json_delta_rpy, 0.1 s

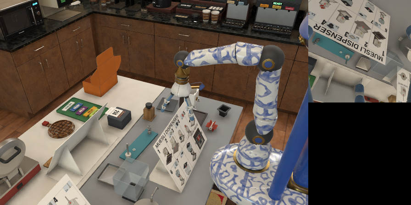R 410 15 1163, 0 0 -100, 0 100 0, 142, tips 0 -82 147, 71 41 147, -71 41 147. Base. Camera 65 945 1924, 37 -72 -59, -89 -45 -2

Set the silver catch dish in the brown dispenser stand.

{"base": {"forward": 2.7, "left": 23.2, "turn_left": 0.0}}
